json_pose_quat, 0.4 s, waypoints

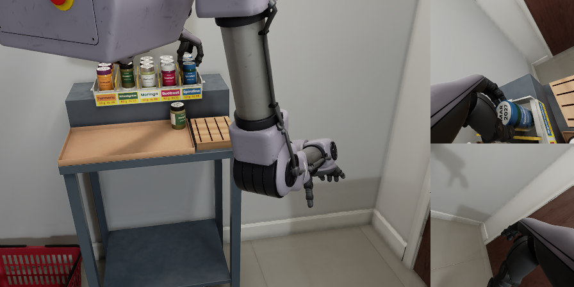R 514 -245 741, 18 -21 -96, 98 -6 20, 96, tips 15 -12 123, 26 105 124, 5 106 125, -16 106 122, -40 102 103. L 702 316 991, 8 19 -98, -92 39 0, 45, tips 15 -15 125, 23 -76 125, 5 -74 126, -12 -43 56, -28 -40 51. Base. Camera -425 -476 1365, 76 46 -45, 51 -86 -2
{"right": {"position": [0.514, -0.245, 0.741], "rotation": [0.139, 0.727, 0.672, -0.003], "gripper": 0.096, "thumb": [0.015, -0.012, 0.123], "index": [0.026, 0.105, 0.124], "middle": [0.005, 0.106, 0.125], "ring": [-0.016, 0.106, 0.122], "little": [-0.040, 0.102, 0.103]}, "left": {"position": [0.702, 0.316, 0.991], "rotation": [0.084, -0.548, 0.830, 0.058], "gripper": 0.045, "thumb": [0.015, -0.015, 0.125], "index": [0.023, -0.076, 0.125], "middle": [0.005, -0.074, 0.126], "ring": [-0.012, -0.043, 0.056], "little": [-0.028, -0.040, 0.051]}, "base": [0.000, 0.000, 0.000]}

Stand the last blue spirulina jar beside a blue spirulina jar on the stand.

{"right": {"position": [0.513, -0.245, 0.741]}, "left": {"position": [0.702, 0.316, 0.993], "gripper": 0.053, "thumb": [0.015, -0.010, 0.125], "index": [0.024, -0.081, 0.125], "middle": [0.005, -0.080, 0.126], "ring": [-0.012, -0.042, 0.057], "little": [-0.027, -0.040, 0.051]}}
